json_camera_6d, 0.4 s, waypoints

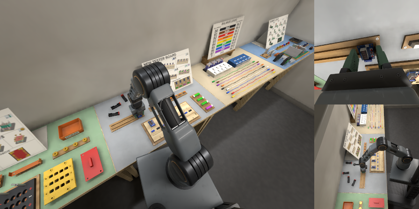R -134 68 851, -1 60 80, 86 -40 31, 47. Base. Head -19 53. Camera 746, 0 -61 -80
{"arm": {"position": [-0.134, 0.068, 0.851], "rotation": [-0.512, -0.686, 0.516, 0.859, -0.404, 0.315], "gripper": 0.047}, "base": [0.000, 0.000, 0.000], "head": [-0.329, 0.921]}

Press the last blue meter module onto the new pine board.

{"arm": {"position": [-0.134, 0.069, 0.852], "rotation": [-0.518, -0.686, 0.511, 0.856, -0.408, 0.319], "gripper": 0.007}, "base": [0.000, 0.000, 0.000], "head": [-0.329, 0.921]}
